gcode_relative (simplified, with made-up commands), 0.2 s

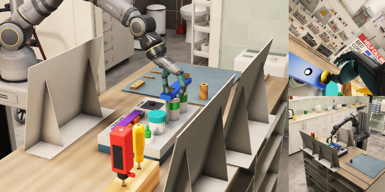R 652 11 183, 0 0 -100, 97 -26 0, 30, tips 8 24 103, 20 67 106, 5 66 106. Base. Camera 1129 -1122 689, -42 82 -39, 89 45 -1

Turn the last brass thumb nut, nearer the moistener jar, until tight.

G91 G1 X-3.3 Y6.2 Z0.1 A0.0 B0.0 C0.0 S45.5
M100 (thumb) 0.1 -5.3 0.1
